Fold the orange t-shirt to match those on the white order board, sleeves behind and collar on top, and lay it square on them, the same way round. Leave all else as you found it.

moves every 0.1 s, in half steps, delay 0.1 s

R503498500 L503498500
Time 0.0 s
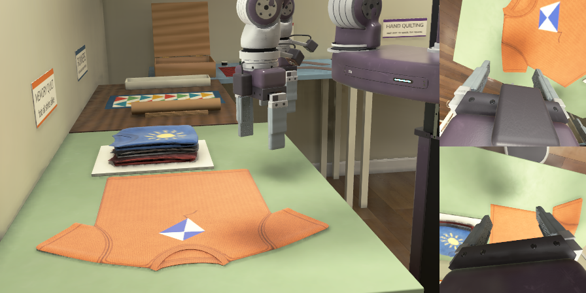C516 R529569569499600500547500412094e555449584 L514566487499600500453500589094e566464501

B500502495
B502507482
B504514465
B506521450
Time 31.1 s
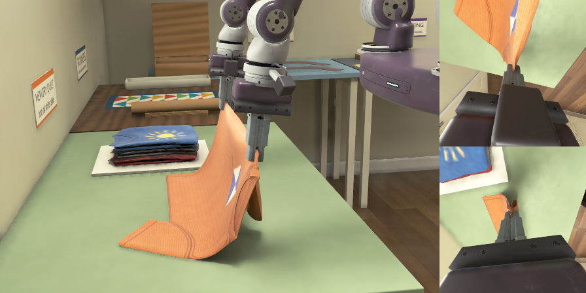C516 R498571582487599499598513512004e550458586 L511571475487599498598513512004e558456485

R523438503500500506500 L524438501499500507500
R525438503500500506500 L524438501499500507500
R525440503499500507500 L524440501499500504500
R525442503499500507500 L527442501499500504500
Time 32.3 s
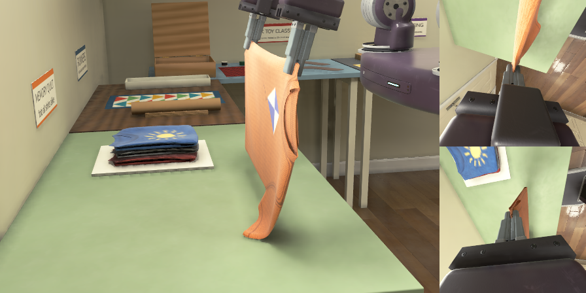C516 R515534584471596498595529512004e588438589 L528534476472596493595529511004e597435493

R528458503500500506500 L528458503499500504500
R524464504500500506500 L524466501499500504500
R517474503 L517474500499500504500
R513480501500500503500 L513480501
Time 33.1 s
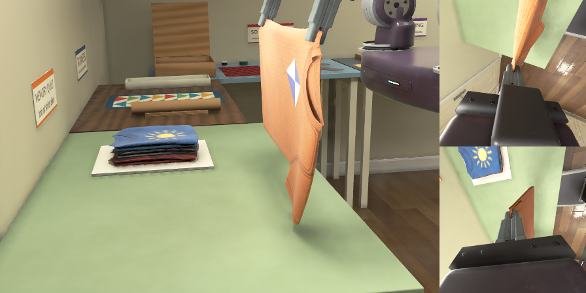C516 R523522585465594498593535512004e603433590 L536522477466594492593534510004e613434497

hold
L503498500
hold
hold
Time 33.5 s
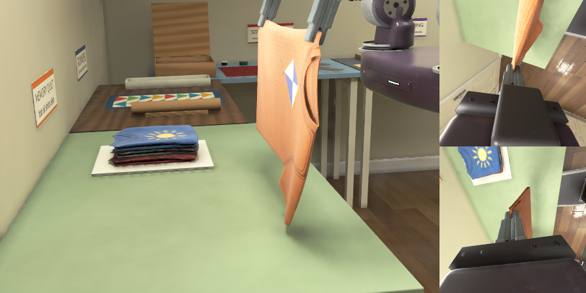C516 R523522585465594498593535512004e603433590 L536522477467594492593534510004e613434497

hold
hold
hold
hold
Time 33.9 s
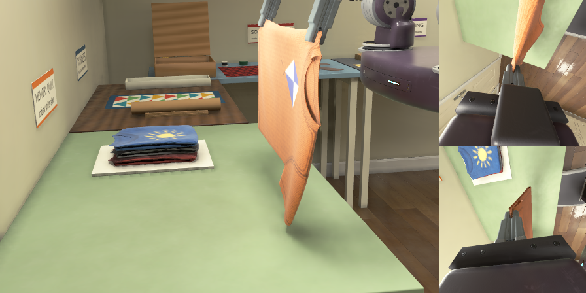C516 R523522585465594498593535512004e603433590 L536522477466594492593534510004e613434497

hold
hold
hold
hold
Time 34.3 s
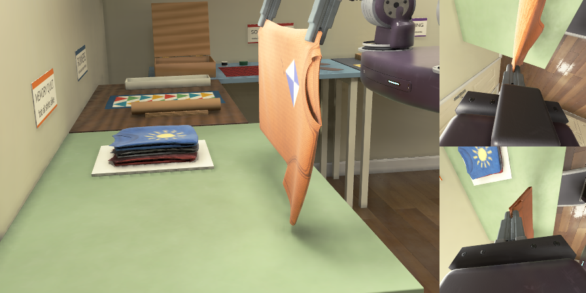C516 R523522585465594498593535512004e603433590 L536522477466594492593534510004e613434497

hold
hold
hold
hold
R494502500 L496502499
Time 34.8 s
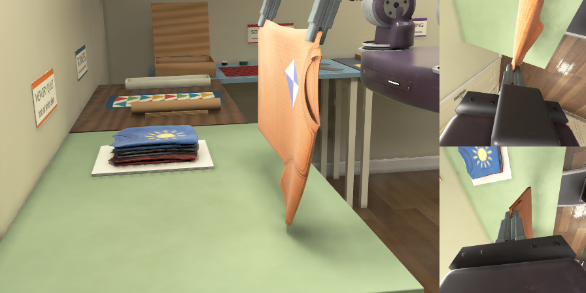C516 R523522585465594498593535512004e603433590 L536522477466594492593534510004e613434497

R487504499 L489504497
R480506497 L483506497
R477510497500500500500 L479508496
R475512497 L475512497e466496492
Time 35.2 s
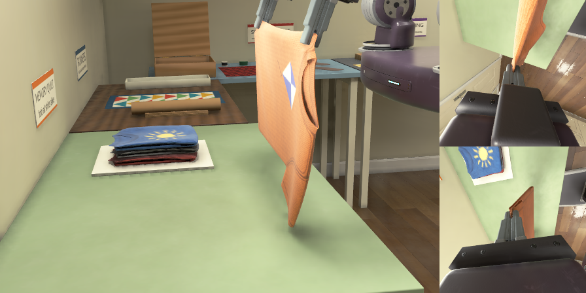C516 R521523585465594498593535512004e600433590 L534523477467594492593534510004e610434496

R472514497 L470514496e460498492
R467518496499500501500 L467518496e458502492
R465522496 L466522495e456508490
R463526497 L463526495e453508490
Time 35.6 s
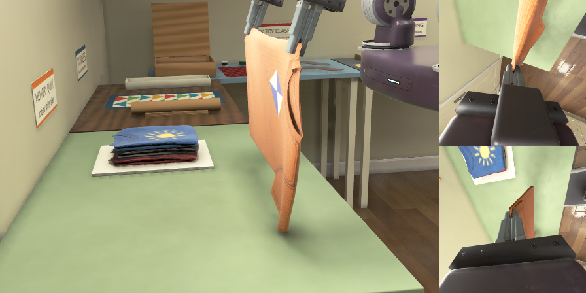C516 R514527584466594497593534511004e591433589 L527527476467594492594534510004e602434494

R463530497 L463530495e449510489
R462532496 L463532495e449512489
R462532496 L465534496501500501500e449516489
R465534496 L465534496e449518489
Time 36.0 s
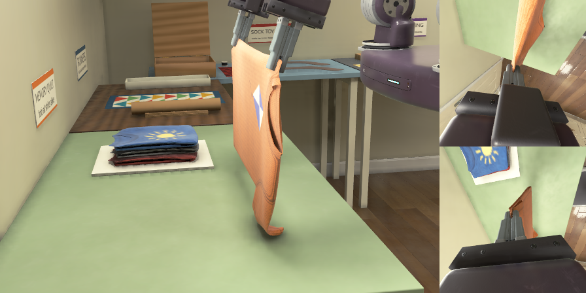C516 R507533583466594497593534511004e580435588 L520533475467594492594534510004e592436492

R465534496 L465534496e450520490
R465536496 L465534496e450520490
R465534496 L465534496e450522490
R465534496 L465534496e452524492
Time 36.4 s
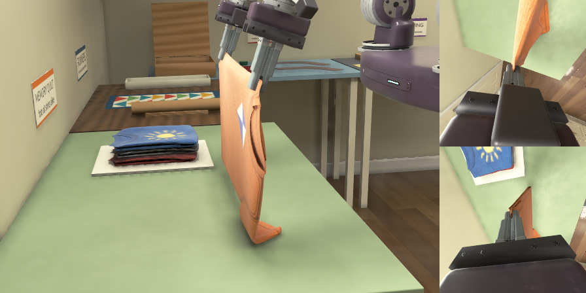C516 R498542582466594497593534512004e569440587 L511542474467594493594533511004e581440489

R465534496 L465534496e455526492
R465534496 L463534495e455528492
R465532496 L463532495e455528492
R463530495 L463530495e458528492
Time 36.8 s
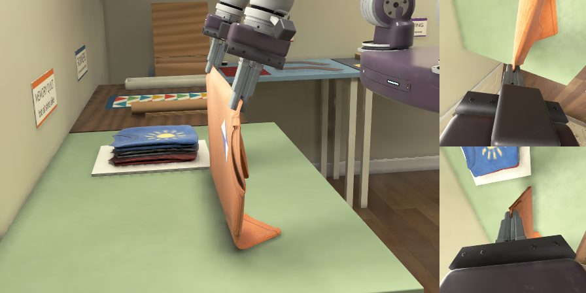C516 R491548581466594497593534512004e559445586 L504548473467594493594533511004e571445487

R462530496 L463530495e459530490
R462530496 L463530495e459532493
R462532496 L462532496e459534490
R462532496 L462530496e460534492
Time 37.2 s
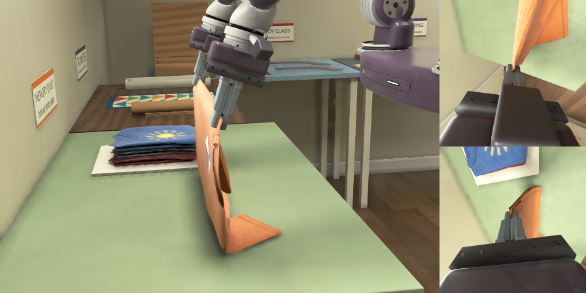C516 R481556580466594497593534511004e550451585 L494556472467594493594534510004e562451486

R462530496 L463530495500500503500
R465528496 L466528495
R467526496499500501500 L467526496
R472522497 L470522496
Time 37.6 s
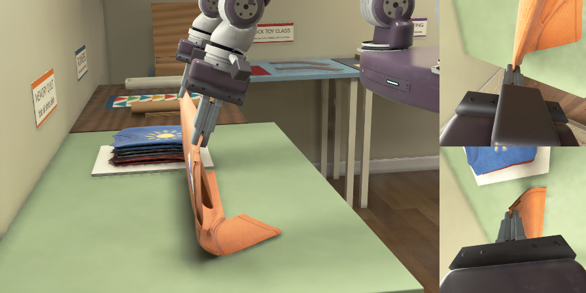C516 R473563579466594497593534511004e543459585 L486563471467594493593534510004e554458484

R475518497 L475520497
R477516497 L480516497501500501500
R482514499 L483514497
R487510499 L486510497
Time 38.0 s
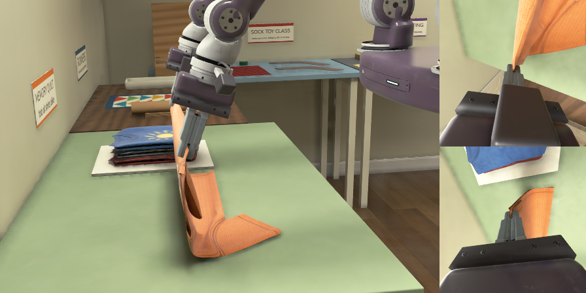C516 R467568578466594497593534511004e538464584 L481567470467594493593534511004e549464484

R490506499 L489508497
R494504500
L500500500
hold
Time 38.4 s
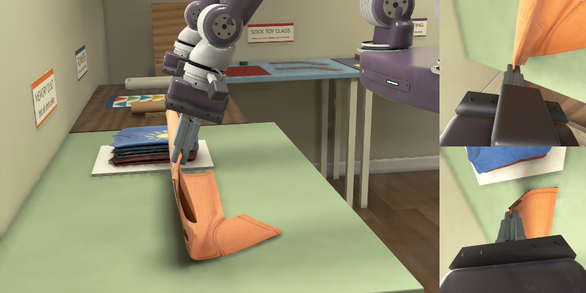C516 R465569578466594497593534511004e535467584 L478569470466594494593534511004e547467483

hold
hold
hold
hold
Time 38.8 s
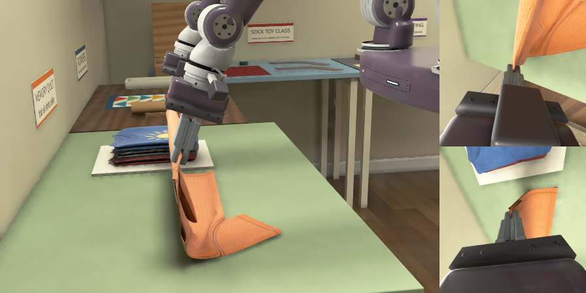C516 R465569578466594497593534511004e535467584 L478569470466594493593534511004e547467483

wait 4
R507498501 L506500500
R511500503501500501500 L510502501
R513504504 L513504501499500501500
R514506503 L516504501
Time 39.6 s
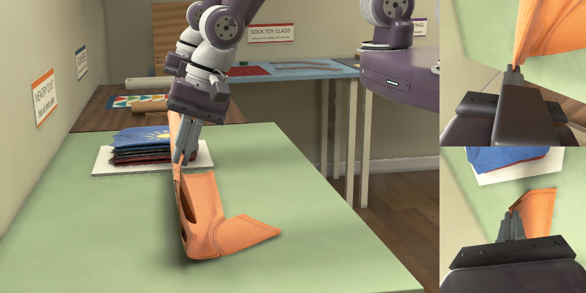C516 R466569578466594497593534511004e536467584 L479570470466594493593534511004e548467483

R518508504 L518506501
R521508504500500503500 L521508501499500501500
R521510504 L524512501500500503500
R524512504500500503500 L524514501
